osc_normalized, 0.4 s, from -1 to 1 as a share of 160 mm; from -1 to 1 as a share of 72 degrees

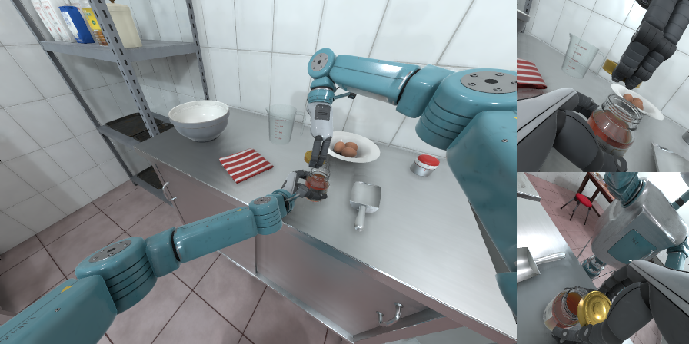R 510 -264 1036, 0 0 -100, -90 44 0, 52, tips 17 9 124, 21 76 125, 4 76 125. L 490 -280 938, -3 -94 -34, -100 3 0, 65, tips 15 -7 124, 21 -86 125, 4 -87 126. Camera 171 -19 1319, 73 -18 -66, -23 -97 0

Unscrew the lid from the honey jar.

[0.321, 0.310, 0.058, -0.002, 0.001, -0.374, 0.23, -0.008, -0.027, 0.005, -0.002, 0.014, 0.003, -0.005, 0.008, 0.004, 0.000, 0.003, 0.002, 0.000, 0.000, 0.000, -0.86, -0.004, 0.100, -0.003, 0.000, -0.084, 0.000, 0.000, -0.082, 0.000]
